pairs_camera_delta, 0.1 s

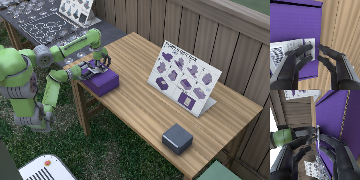R -276 -130 1765, 71 -25 66, -21 82 53, 22, tips 19 -19 147, 18 20 147, -18 19 146, -18 -18 146. L -200 -160 1830, 16 61 78, 72 -61 33, 14, tips 19 15 146, 18 -14 146, -18 -14 146, -18 15 147. Base. Camera 2033, 0 -72 -69

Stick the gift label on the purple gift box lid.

R: position x=+0 y=+4 z=+4 rotation rx=-0.2 ry=+0.1 rz=-0.1 grip=+3 thumb thumb_x=+0 thumb_y=+0 thumb_z=-1 index index_x=+0 index_y=+3 index_z=+1 middle middle_x=+0 middle_y=+7 middle_z=+1 ring ring_x=+0 ring_y=+0 ring_z=+0 | L: position x=-1 y=+8 z=+7 rotation rx=-0.4 ry=-0.1 rz=+0.2 grip=+9 thumb thumb_x=+0 thumb_y=+0 thumb_z=+0 index index_x=+0 index_y=-9 index_z=+4 middle middle_x=+0 middle_y=-10 middle_z=+4 ring ring_x=+0 ring_y=+0 ring_z=+0 | base forward=+0 left=+0 turn_left=+0.0
